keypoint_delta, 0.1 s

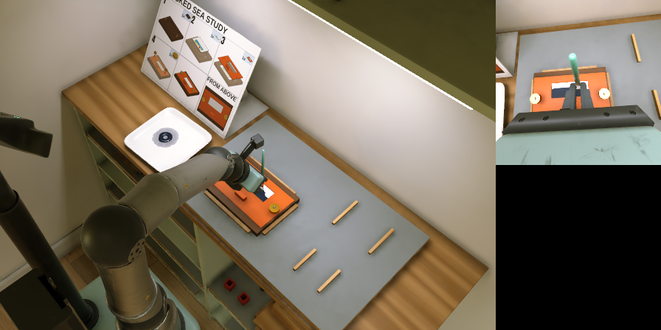R 29 1082 792, 44 79 42, 69 1 -73, 8. Base. Camera 1203, 0 79 61, 100 0 0

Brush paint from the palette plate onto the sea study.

R510501490506500493496500503 B500500500
